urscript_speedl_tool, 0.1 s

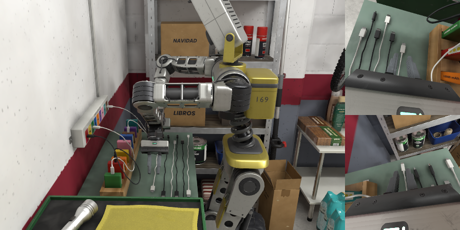R -61 649 1501, 4 64 76, 100 0 -5, 19. L -74 648 1079, -3 77 -64, -100 0 4, 24. Base. Camera 703, 0 35 93, 100 0 0

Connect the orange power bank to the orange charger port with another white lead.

speedl(in_tool([-0.003, 0.002, 0.119, 0.00, 0.00, 0.00]), a=5) # right
rq_move(209) # right
speedl(in_tool([0.031, 0.006, 0.129, 0.00, 0.00, 0.00]), a=5) # left
rq_move(200) # left
set_base([0.000, 0.000, 0.00])
